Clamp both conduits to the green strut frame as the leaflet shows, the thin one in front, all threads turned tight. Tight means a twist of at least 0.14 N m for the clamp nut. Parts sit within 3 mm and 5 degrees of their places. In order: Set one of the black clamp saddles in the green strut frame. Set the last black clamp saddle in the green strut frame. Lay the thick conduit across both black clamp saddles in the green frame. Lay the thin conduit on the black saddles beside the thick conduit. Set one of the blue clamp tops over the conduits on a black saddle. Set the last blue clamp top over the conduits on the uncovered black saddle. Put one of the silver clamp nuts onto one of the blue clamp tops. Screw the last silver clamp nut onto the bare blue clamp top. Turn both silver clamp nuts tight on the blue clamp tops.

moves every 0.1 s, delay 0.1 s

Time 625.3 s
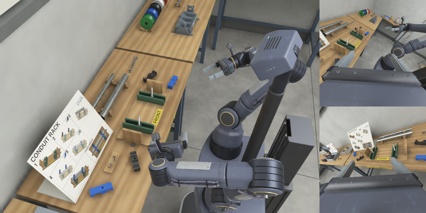C546 R557741534409534477491538592110e628686480 L509728428517537591595469495110e571680356

hold
B500497500
B500487500
B500474500
B500462500
B500451500
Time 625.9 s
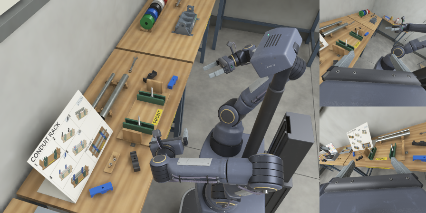C546 R558740540409535477491538592110e629686485 L511728434517537591595468495110e572680361

B500442500
B500436500
B500433500
B500432500
B500434499
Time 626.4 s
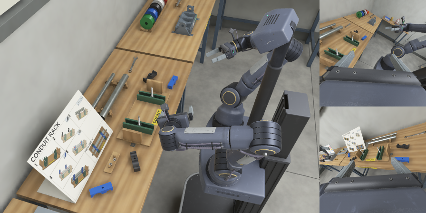C546 R565741571409535477491538592110e635686514 L518728465517537591595469495110e578680389

B500439499
B500447500
B500457500
B500467500
B500480500
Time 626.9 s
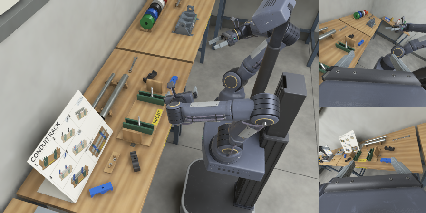C546 R572741599409534477491538592110e642686543 L524728493517537591595469495110e585680418

hold
hold
hold
hold
hold
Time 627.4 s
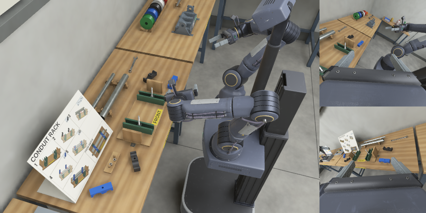C546 R572741601409535477491538592110e643686547 L525728495517537591595469495110e586680423

hold
hold
R488507501501499500460 L486498503501494499460
R474515503502498499460 L471497507502489499460
R462522504505494498460 L461497509502485498460
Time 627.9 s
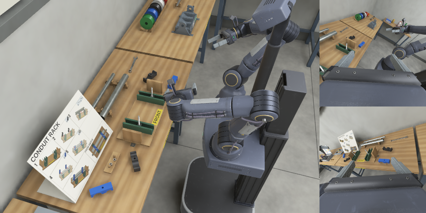C546 R570743602409535476490537592110e643685549 L522727497512536592595468500110e586680423

R456526504508490497500 L457496508503483497500
R453528504510487496463 L455496507503482497500
R453529504511486496500 L455497505503482497464
R453529504512485496500 L455497503504481496500
R454529504512485496500 L455497500504481495500
